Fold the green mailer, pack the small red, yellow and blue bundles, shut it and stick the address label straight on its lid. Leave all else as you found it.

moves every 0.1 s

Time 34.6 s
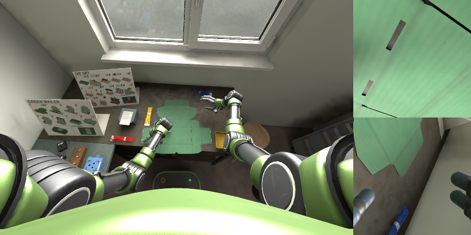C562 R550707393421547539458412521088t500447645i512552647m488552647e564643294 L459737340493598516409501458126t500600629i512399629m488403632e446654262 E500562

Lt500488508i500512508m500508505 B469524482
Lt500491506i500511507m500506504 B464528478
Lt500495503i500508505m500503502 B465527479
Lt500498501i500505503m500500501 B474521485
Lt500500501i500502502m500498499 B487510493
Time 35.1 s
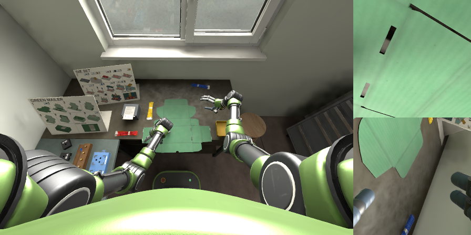C562 R551705395421547539458412520088t500447645i512552647m488552647e566643298 L461737342493598517409501458126t500596632i512402631m488406634e449654267 E500562

Lt500501500i500501501m500498498
Lt500501500m500498498
Lt500500499i500501501m500498498
Lt500499501
Lt500498501
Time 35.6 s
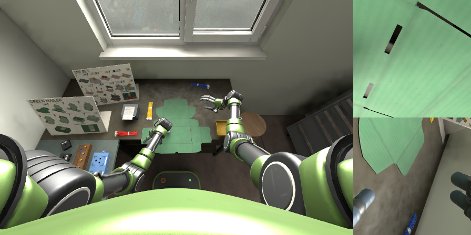C562 R550707394420547539458412521088t500447645i512552647m488552647e564642295 L459737339494599516409501459126t500600629i512401631m488403632e446654262 E500562

Lt500499501m500499499
Li500501501
hold
hold
hold
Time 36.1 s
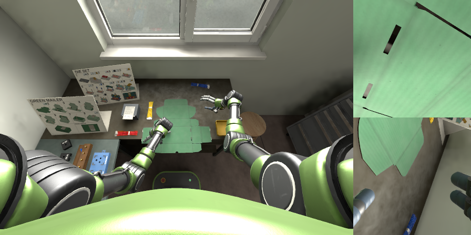C562 R550707394421547539458412521088t500447645i512552647m488552647e564642295 L460737340494599516409501459126t500600629i512400630m488403632e447654263 E500562

Lt500499501
hold
R498501499 L499500499500500500500
R496505499 L499500498
R493509499 L500500497500501500500
R492512498 L500501496t500499501
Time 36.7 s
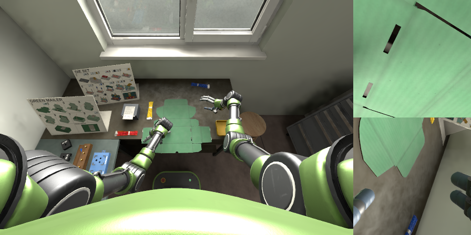C562 R550708394421547539458412521088t500447645i512552647m488552647e564643295 L460737340494599516409501459126t500600629i512400630m488403632e447654262 E500562

R491512498 L500501495500502500500i500502501m500499500
R491513497 L500501495t500498501
R492511498 Lt500497502i500503502m500501501
Li500503502
Li500502502
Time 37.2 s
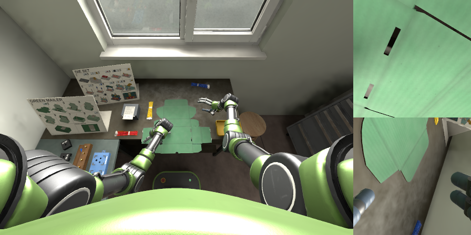C562 R546713393421547539458412521088t500447645i512552647m488552647e563642296 L460737339494598516408501460126t500599630i512401631m488403632e447654261 E500562

Lt500498501i500501501
Lt500499501m500499499
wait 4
R499499498 Lt500499500
Li500501500
hold
